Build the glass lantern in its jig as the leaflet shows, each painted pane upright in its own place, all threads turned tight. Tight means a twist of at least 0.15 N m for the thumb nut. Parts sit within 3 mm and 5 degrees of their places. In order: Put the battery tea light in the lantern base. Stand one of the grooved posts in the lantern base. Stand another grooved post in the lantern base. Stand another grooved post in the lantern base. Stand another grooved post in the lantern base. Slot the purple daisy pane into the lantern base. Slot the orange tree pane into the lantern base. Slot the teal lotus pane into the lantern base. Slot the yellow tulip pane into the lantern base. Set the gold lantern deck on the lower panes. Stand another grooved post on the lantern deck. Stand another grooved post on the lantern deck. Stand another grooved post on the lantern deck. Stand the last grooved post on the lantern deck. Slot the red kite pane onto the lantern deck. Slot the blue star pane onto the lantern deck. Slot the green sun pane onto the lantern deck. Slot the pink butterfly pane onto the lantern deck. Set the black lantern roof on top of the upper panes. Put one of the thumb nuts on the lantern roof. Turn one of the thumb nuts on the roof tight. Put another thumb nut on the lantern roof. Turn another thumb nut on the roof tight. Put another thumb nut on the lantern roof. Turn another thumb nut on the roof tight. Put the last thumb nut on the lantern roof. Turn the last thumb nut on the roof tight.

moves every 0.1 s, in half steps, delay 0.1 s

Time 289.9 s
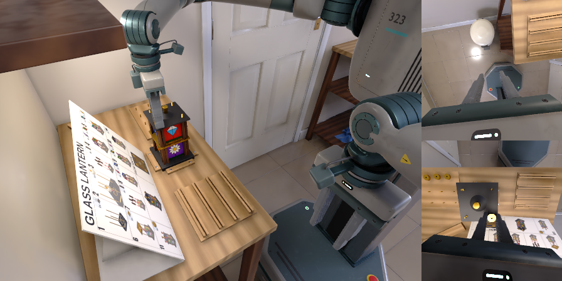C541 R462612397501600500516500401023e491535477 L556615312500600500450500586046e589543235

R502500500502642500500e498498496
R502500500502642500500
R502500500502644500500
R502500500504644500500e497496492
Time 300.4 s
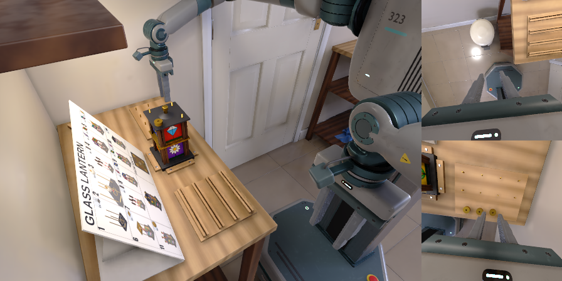C541 R453642477500600500450500586034e521543517 L556615312500600500450500586046e589543234

R502516500
hold
hold
hold
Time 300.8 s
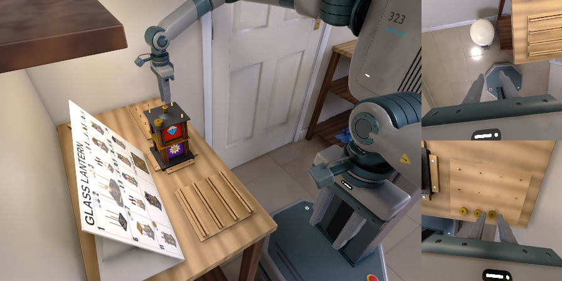C541 R453646477500600500449500586034e520544517 L556615312500600500450501586046e589543234

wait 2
R504514502
R506528504
R506540502
R504538500
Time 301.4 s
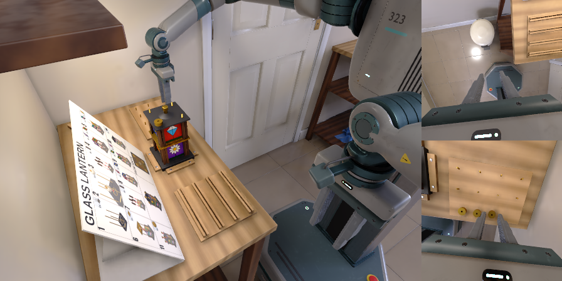C541 R453649478500600500450500586034e520545516 L556615312500600500450500586046e589543234

R502526500
R502512500
hold
hold
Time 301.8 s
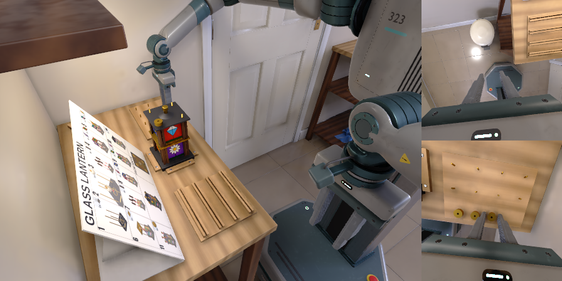C541 R453654478500600500450500586034e519546515 L556615312500600500450501586046e589543234

R502496498500500500483
hold
hold
hold
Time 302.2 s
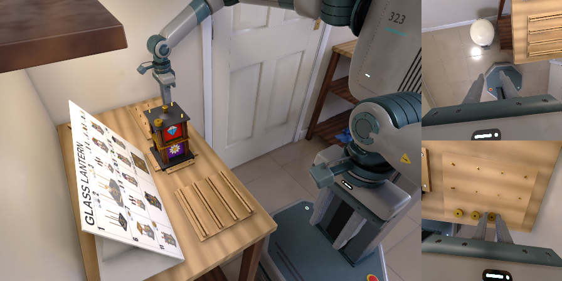C541 R453654478500600500450500586022e519546515 L556615312500600500450501586046e589543234

hold
R504496500500500500492
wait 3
R502474498
R502448496
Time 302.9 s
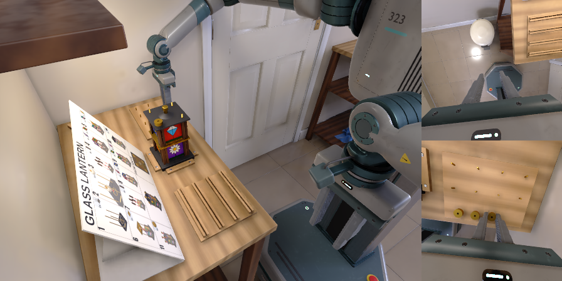C541 R454653478500600500450500586022e519546515 L556615312500600500450501586046e589543234

R507414485
R515394469
R523388446
R528392426
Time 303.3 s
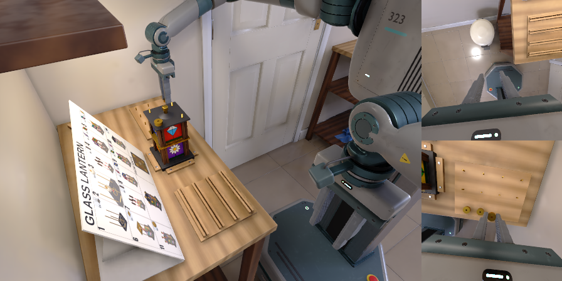C541 R455638473500600500450500586022e522543518 L556615312500600500450501586046e589543234

R533398412
R536402407e479476484 Le498500500
R536402403
R538404403
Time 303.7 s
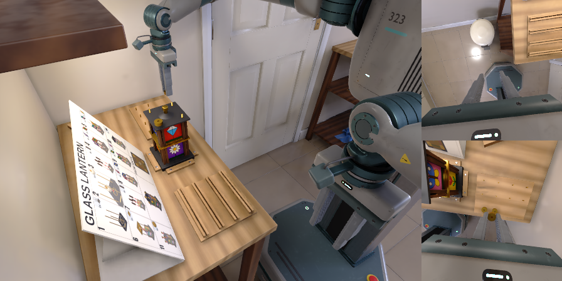C541 R460621458499600500450500586022e521539517 L556615312500600500450501586046e589543234

R538404401
R540408401
R541418395
R543434387
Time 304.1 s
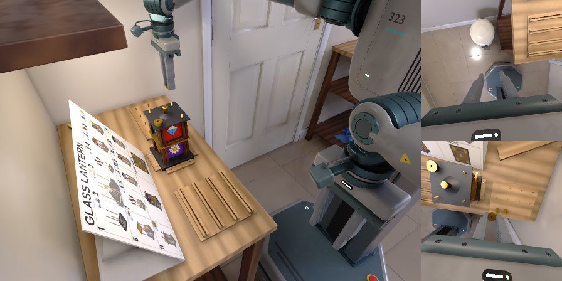C541 R466606442500600500450500586022e515535512 L556615312500600500450501586046e589543235

R546460377e439476433
R549482372500500500500e434476420
R548496376e437482418
R546502383e441486417
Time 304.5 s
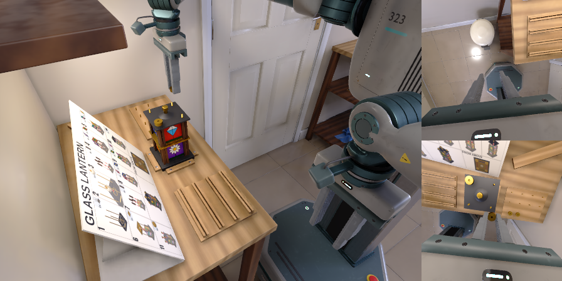C541 R473602421499600501450499586022e504531500 L556615312500600500450501586046e589543235

R538506405e452492428
R530510430
R519516459
R510520481
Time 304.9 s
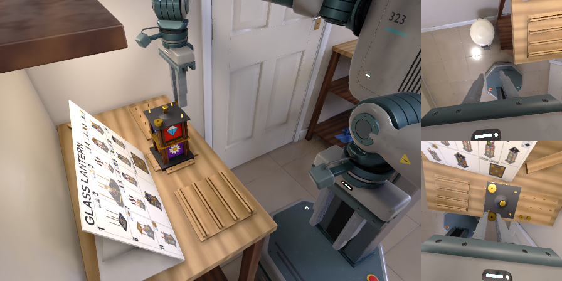C541 R478603408500600501450499586022e498530490 L556615312500600500450500586046e589543235

R505522492
R502522498
R502516500
hold
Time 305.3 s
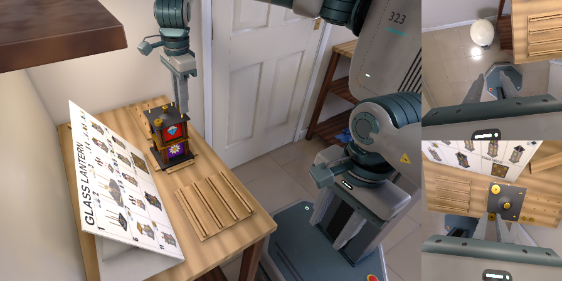C541 R478607407500600500450500586022e497532489 L556615312500600500450500586046e589543235

hold
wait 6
R504500498
R504504498
R504508500
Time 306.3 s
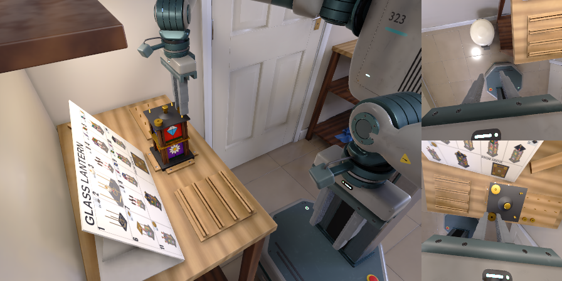C541 R479608407500600500450500586022e497533489 L556615312500600500450500586046e589543235

R502510500
R502510500
R502510500
R504510500
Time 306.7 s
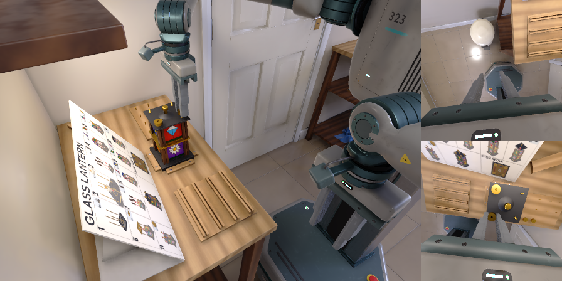C541 R478610407500600500450500586022e497533489 L556615312500600500450500586046e589543235

R504510500
hold
R502504500
hold
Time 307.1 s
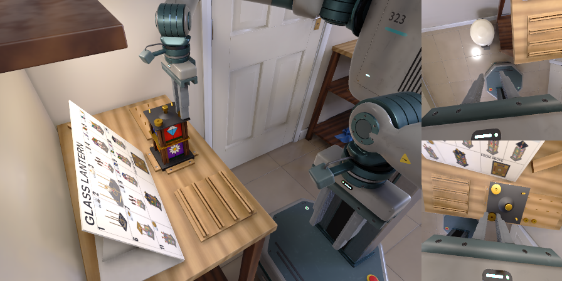C541 R479611407500600500450500586022e497534489 L556615312500600500450500586046e589543235

hold
R502502498500542500490
R502502498498586500500e498496496
R502502498498620500500
R502502498498632500500
